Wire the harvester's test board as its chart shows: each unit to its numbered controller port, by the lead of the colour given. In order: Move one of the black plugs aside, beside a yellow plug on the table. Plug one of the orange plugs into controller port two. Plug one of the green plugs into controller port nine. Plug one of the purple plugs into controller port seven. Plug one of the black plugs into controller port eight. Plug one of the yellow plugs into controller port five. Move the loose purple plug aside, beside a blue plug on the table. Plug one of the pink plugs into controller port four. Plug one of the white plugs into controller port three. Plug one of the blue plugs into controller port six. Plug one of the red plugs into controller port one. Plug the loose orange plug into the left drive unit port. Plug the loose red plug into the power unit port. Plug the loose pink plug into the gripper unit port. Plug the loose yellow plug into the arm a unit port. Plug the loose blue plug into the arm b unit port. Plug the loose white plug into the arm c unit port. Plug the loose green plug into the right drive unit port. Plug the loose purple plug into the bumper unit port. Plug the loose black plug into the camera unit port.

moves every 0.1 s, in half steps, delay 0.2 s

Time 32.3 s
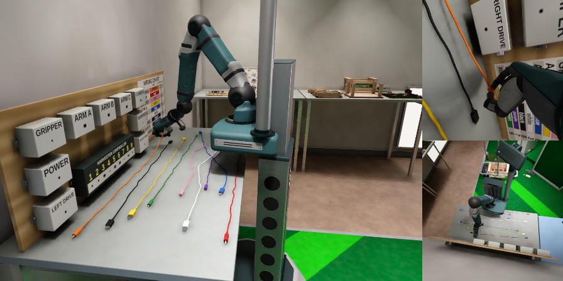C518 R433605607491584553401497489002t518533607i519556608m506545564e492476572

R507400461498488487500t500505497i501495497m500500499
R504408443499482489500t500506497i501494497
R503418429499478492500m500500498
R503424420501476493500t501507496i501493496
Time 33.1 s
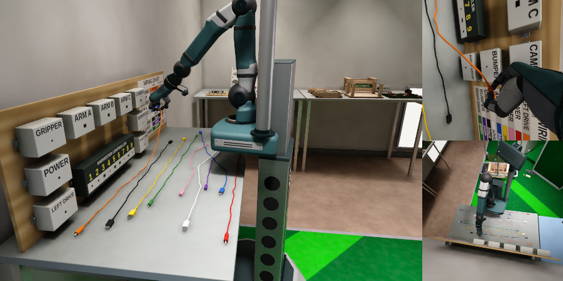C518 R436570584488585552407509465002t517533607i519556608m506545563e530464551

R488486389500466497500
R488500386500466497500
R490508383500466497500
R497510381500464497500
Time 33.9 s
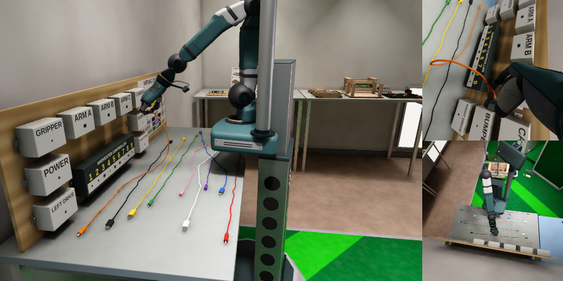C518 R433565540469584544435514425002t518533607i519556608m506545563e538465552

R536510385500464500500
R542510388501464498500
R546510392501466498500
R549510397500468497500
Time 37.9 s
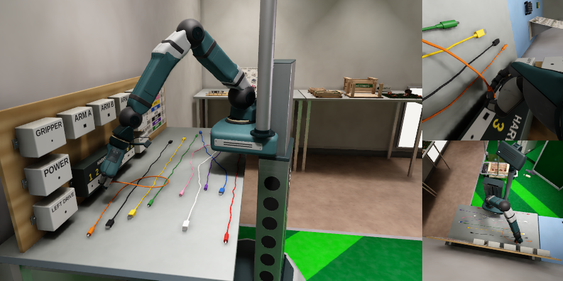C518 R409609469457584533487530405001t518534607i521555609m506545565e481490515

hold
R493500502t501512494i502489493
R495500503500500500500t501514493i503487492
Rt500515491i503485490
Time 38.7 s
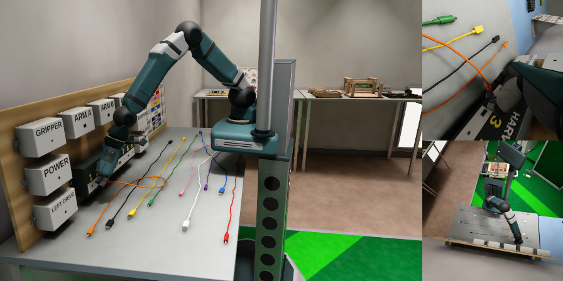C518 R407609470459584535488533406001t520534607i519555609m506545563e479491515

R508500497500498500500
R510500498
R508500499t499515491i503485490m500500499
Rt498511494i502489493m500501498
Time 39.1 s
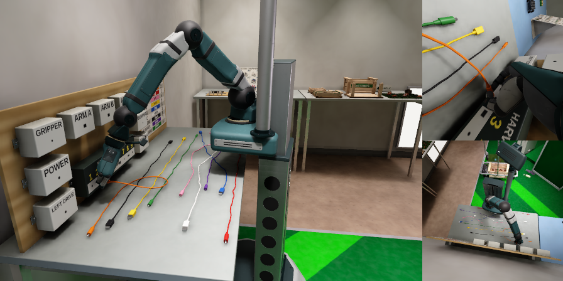C518 R408609470458584534489533406001t520534607i519555609m506545563e480491515

Rt498509495i502490494m500501499
hold
Rt500509495m500500501
hold
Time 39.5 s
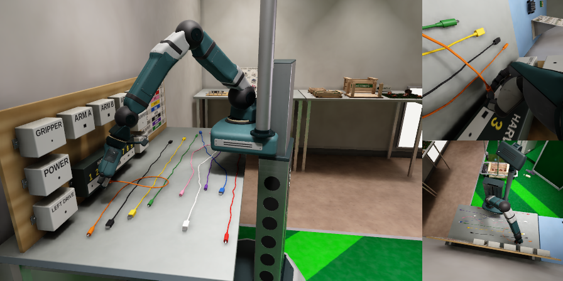C518 R409609470458584534489533406002t518534607i520555609m506546562e480491515

R500498500496502505500
R500496497488504514500
R498494499484504518500
R494494500490502512500
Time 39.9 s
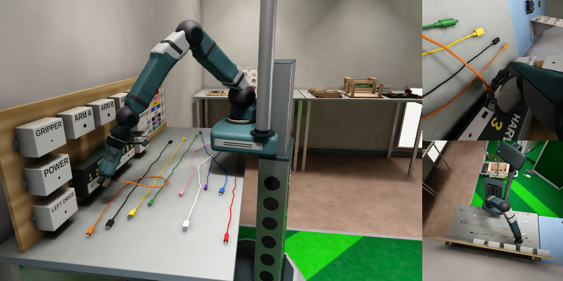C518 R409609469456584533487530406002t518534607i521555609m506546563e480490515

R489498501
R486500501501500498500
R489500501504500495500t501510495i500489492
Rt501512494i500487491
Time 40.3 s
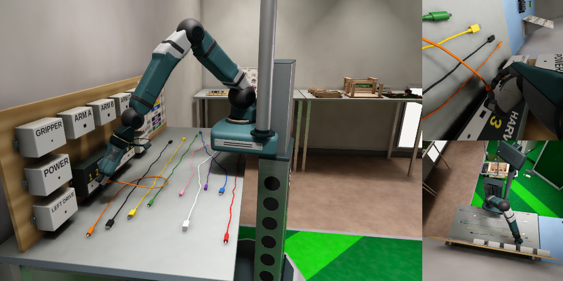C518 R407608469451583529484524404002t518534607i521555609m506546563e481490516

R496500499t501514493i500486491
Rt501516492i499485490
Rt502518490i501484488
Rt503520488i503482486
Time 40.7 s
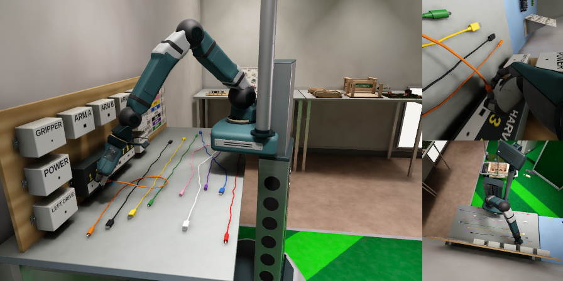C518 R406608469453583530484525405002t518534607i521555609m506546563e480490516

hold
R500498500i504482487
R508498499i504483488
R513500498500498500500
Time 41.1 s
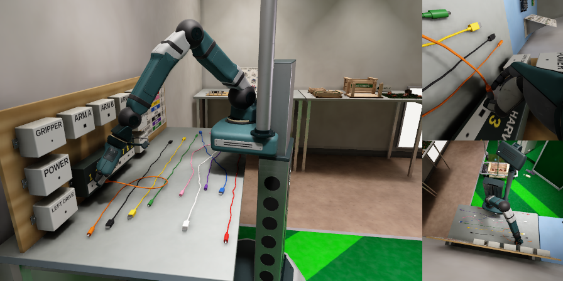C518 R406608469453583530484525405002t518533608i519555608m506546563e480490516

hold
R503500500t502517489i503486490
Rt501513492i502489493m500500499
Rt501511494i502491495
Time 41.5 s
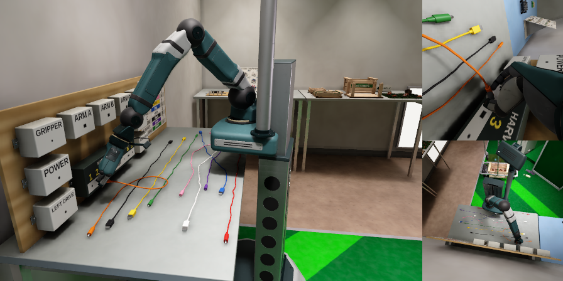C518 R408608469452583529485525404002t518533608i519554608m506546563e481489516

hold
hold
hold
hold
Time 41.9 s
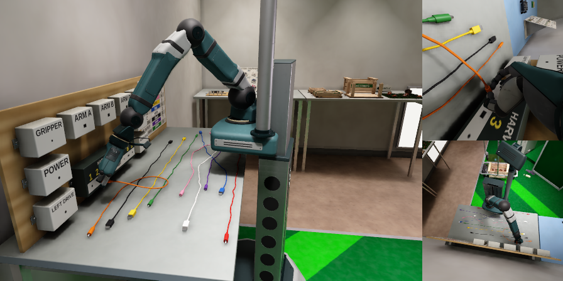C518 R408608469452583529485525404002t518534607i521555609m507546562e481489516

hold
hold
R523494498500498500500t501509495i500492495m500500501
R546488492499494502500t501507496i499493496
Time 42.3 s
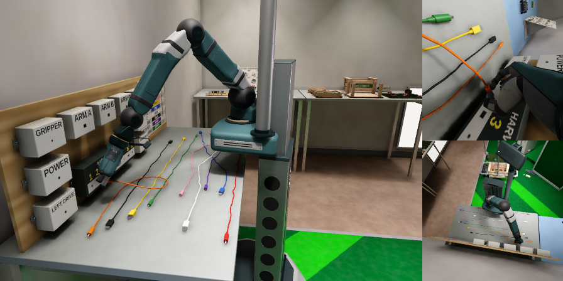C518 R408608469452583529485525404002t518534607i521555609m507546562e481489516

R568490482495492503500i499494496
R580496469492492503500t501506497i500495497
R584504459486494504500t501505497i501495497
R583510450480494504500m500499501
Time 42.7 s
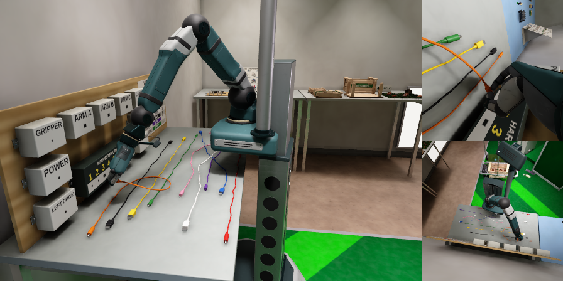C518 R418606466450583525489523403002t518533607i519555608m507546562e486486516

R583514447478494504500t499503498i500497499
R584514446478494504500t499502499
R584514446477494502500t499502502i500500502m500499511
R581518449479492500500t500503502
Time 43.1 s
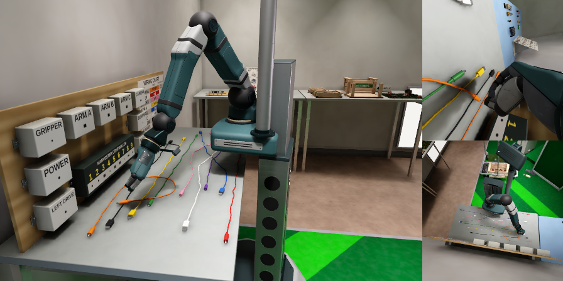C518 R436608455446583511493508401000t518538605i520550606m507545563e492484512

R562532461483494501500t500504501
R541546474489496501500t500502500
R520536486t500502498i500497498m500500499
Rm500500497
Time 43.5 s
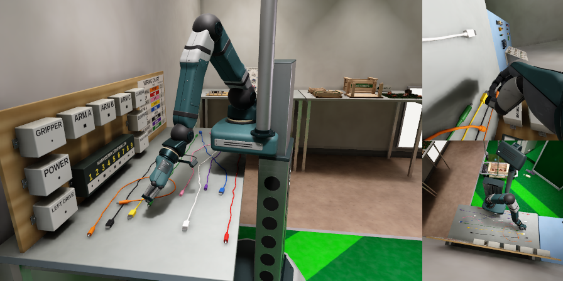C518 R450614446445583497498495400000t518540607i520552608m507544574e496487505

hold
R503498500500500500500m500500497
R499488502t500501499i500500499
R497466503t500495500i499507500m500500501
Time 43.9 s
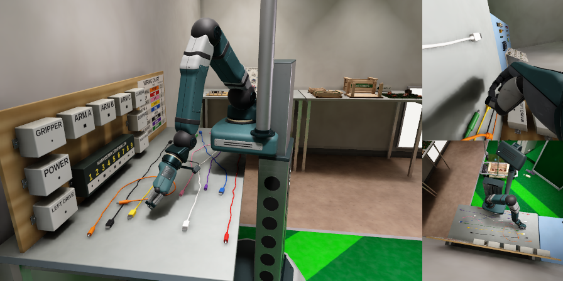C518 R451617444445584495498493400000t518539606i519551608m507544571e495490501

R485454511500504500500t500490501i498515501
R461458527500510500500t500490499i498516500
R436476543500516500500t500490500m499500502
R423494552500520500500
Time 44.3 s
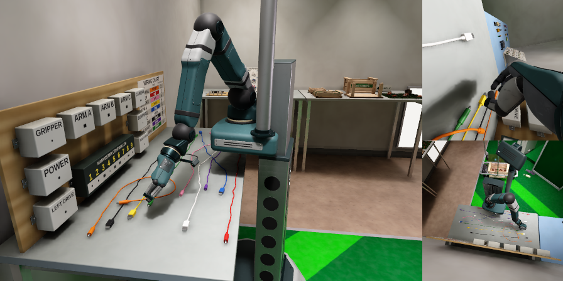C518 R449610446445584496496493400004t518533606i518560608m507544572e497486505

R417506556500522500500m500500502
R419514557500522500500
R435526544500516500500
R460542521500508500500t499500500
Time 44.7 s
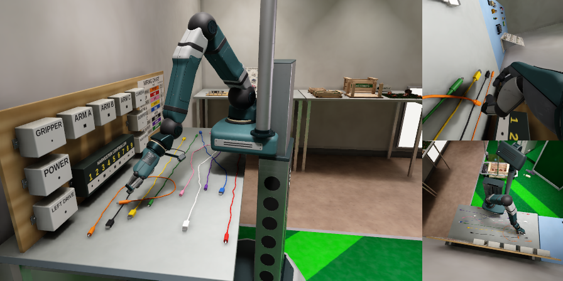C518 R433609457446584504482493402015t518526606i517568607m506544573e492485511

R481540507
R493520502
R499504502499500502500
hold
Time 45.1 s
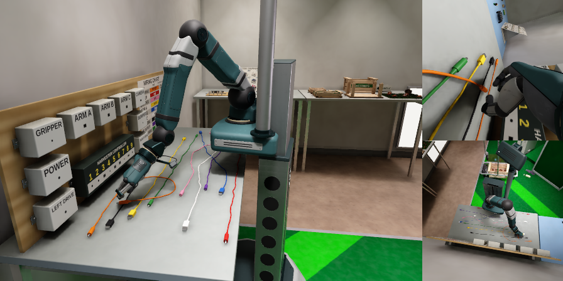C518 R426617461446584508476494403015t517526606i517568607m506544574e484491510

hold
R495518493
R491534489
R492534491
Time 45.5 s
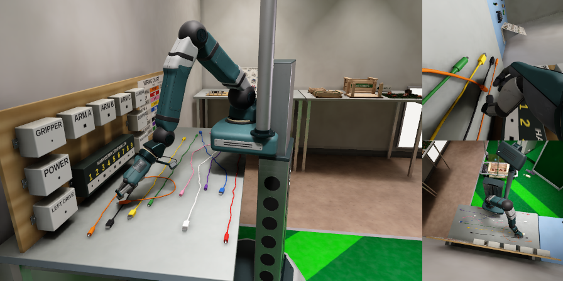C518 R426618461446584507476493403015t517526606i517568607m506544574e483493509

R498524496
R501512498
hold
hold
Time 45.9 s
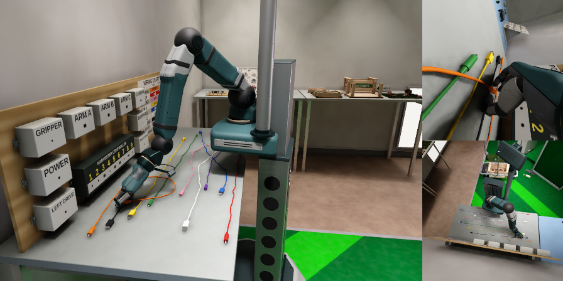C518 R424623460446584507476493403015t517526606i517568607m506544574e480497506

Rt501505500i501495500
hold
hold
Ri500495500
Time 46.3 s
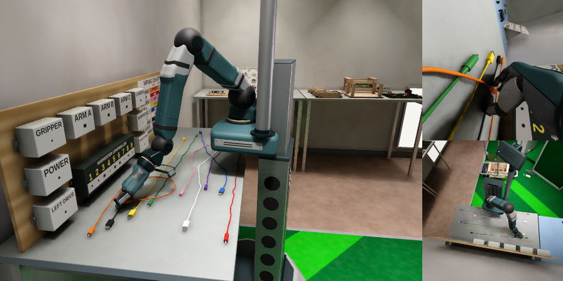C518 R424624459446584507476493403012t517527606i518566607m506544574e480497506

Ri500495500
Rt500501500
Rt500503500i501495500
Rt500504500i501495500
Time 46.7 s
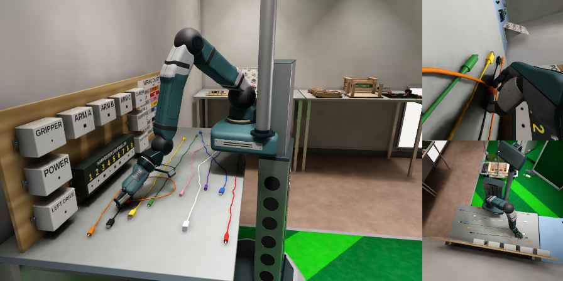C518 R424623459446584507476493403007t518531606i518561608m507544574e480497506

Ri501495500
Rt500499500i500499499
Rt500502499i500496498m500500499
Rt501504498i501494497m500500497
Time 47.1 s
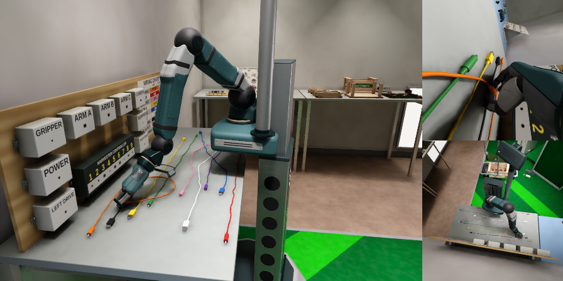C518 R424623459446584507476492403003t518533607i518559609m507544574e480497506

Rt500506497i501493497
Rm500500497
Rt500505498m500500497
Rm500500497
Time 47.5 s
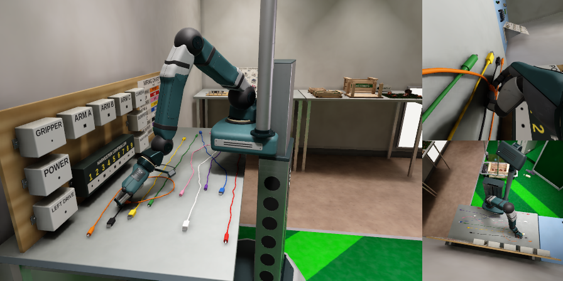C518 R424623459446584507476493403001t518535605i518558608m507544571e480497506

Rm500500497
Ri501494497m500500497
hold
Rm500500497
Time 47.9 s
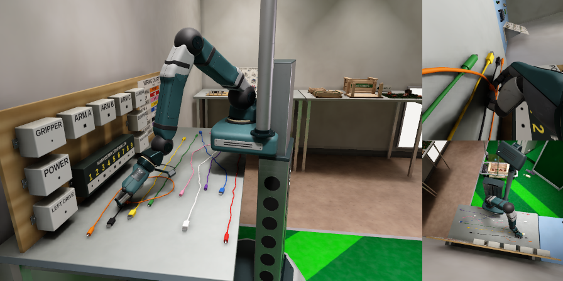C518 R424623459446584507476493403000t518535605i518558608m507544568e480497506

hold
hold
R500494503m500501498
R500484503
R500468500
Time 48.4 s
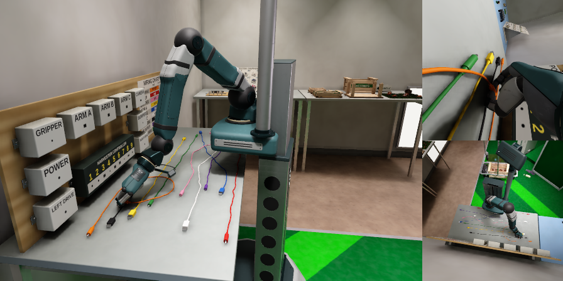C518 R425623459446584507476493403000t518535605i518558608m507544564e480497506

R502452501
R504446511508496499500
R506446521517494496500
R509458529522490496500
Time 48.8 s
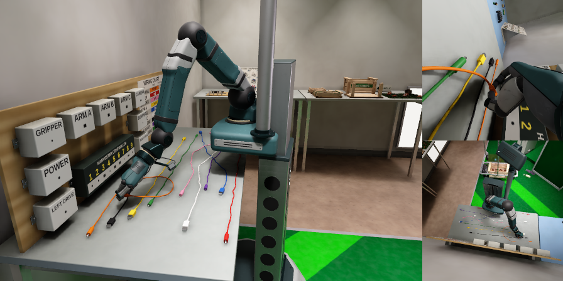C518 R425614460446584508477495403001t518535605i518558608m507545563e485490510

R505472534526488494500
R472490532526492494500
R439502524521496494500
R433508516515498497500
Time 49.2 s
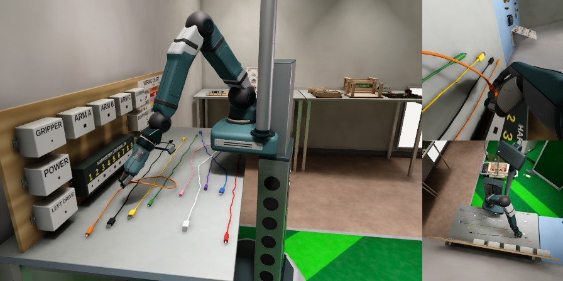C518 R426608466448583518484511402001t518535605i518558608m507545563e489484515

R445506511510500498500
R468502507506500500500
hold
hold
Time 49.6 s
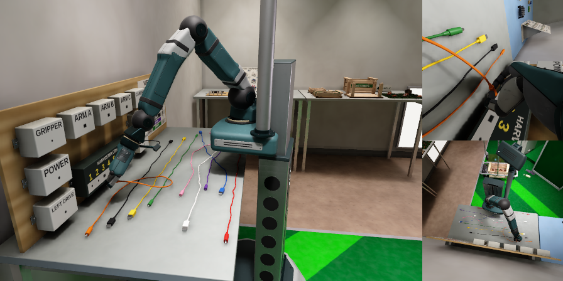C518 R414609470449582526485521403001t518535605i518558608m507545563e484487516

R502500501
hold
Rt501506497i502492496
R494500500502502494500t502512495i503487493m500500501
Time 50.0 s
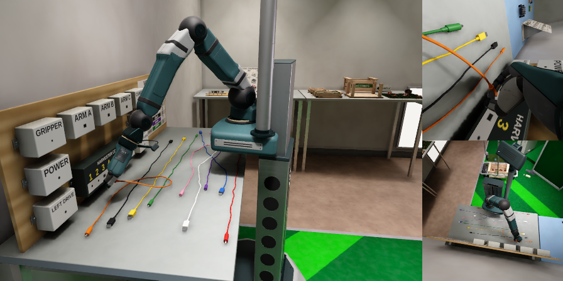C518 R413609470449582526485522404001t518535605i518558608m507545563e483488516

R490500499506504490500t502516491i504483489
R486500498506504487500t502516491
R487500499505504488500t502516491i504483488
R493500502504504493500i504483489m500500499
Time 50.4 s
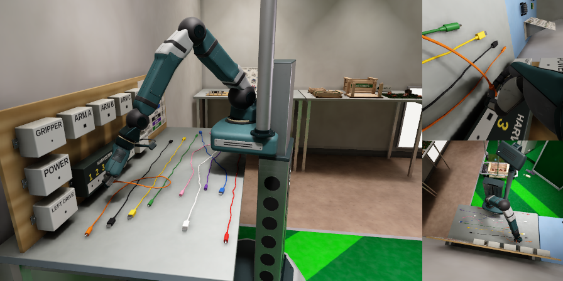C518 R412610470454584529485525404000t518536605i518557608m507545564e482488516

hold
hold
hold
hold
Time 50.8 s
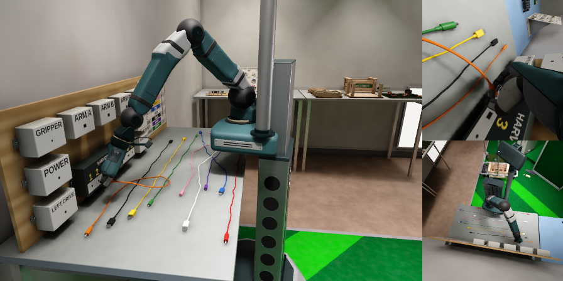C518 R411610470458585532484528405000t518537605i518557608m507545563e481489516

hold
hold
R489498501501500498500
R482498503504500498500
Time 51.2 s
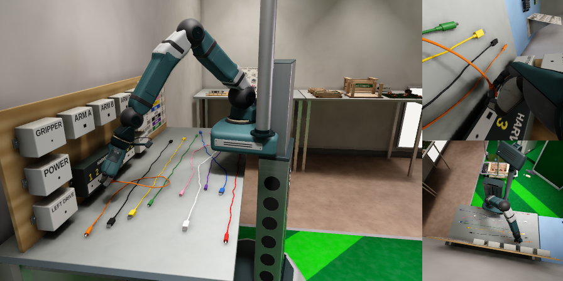C518 R411610470458585532484528405000t518537605i518557608m507545563e481489516

R482500503504500498500
R487500502503500497500
R490498502503500497500
R490498502504500495500
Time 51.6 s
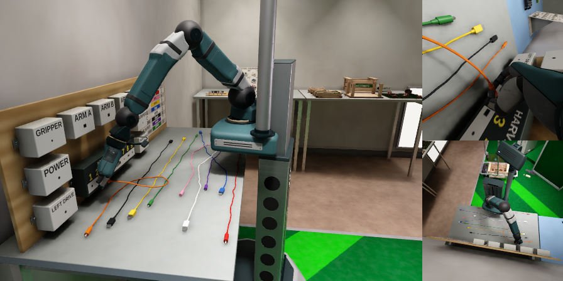C518 R407609471460585534485531406000t518537604i518557608m507545563e479491515

hold
R494500500t501515493i504482488
hold
hold
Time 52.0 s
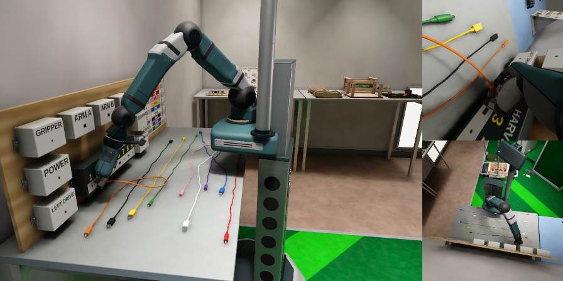C518 R407609471461585536486533407000t519537604i518557608m507545563e479492515

hold
R492498501503502497500
R487498502504502493500
R485498503506502490500
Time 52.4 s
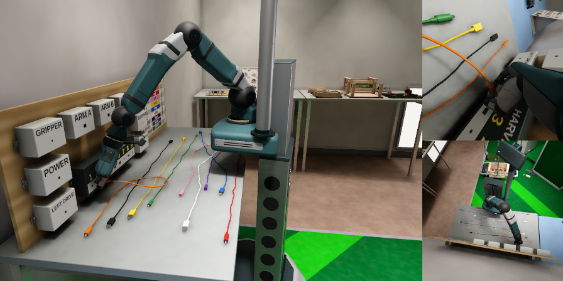C518 R406609471462585536486533407000t519537604i519557608m507545563e479492515

R483498501506502490500
R482498503505502491500
R482498503504502493500t501516492i504483489
R485498505
